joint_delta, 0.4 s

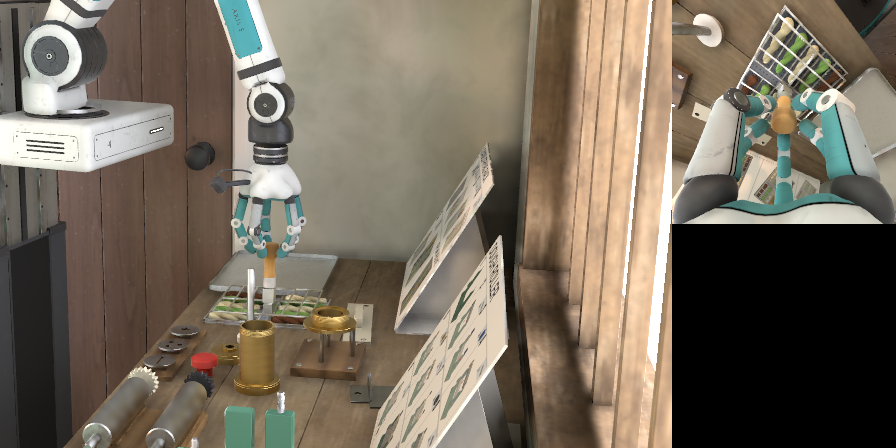R joints -7 26 133 0 20 -77, 428 43 942, 0 0 -100, 10 99 0, 41, tips 0 -29 147, 28 -9 146, 17 23 147, -17 23 146, -27 -9 147. Torso joints 794. Base. Camera 1071 -1640 1423, -29 93 -24, 95 30 2

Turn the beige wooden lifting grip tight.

R499502498498501022501t500500500i500500500m501500500r499500500l500500500 B500500500
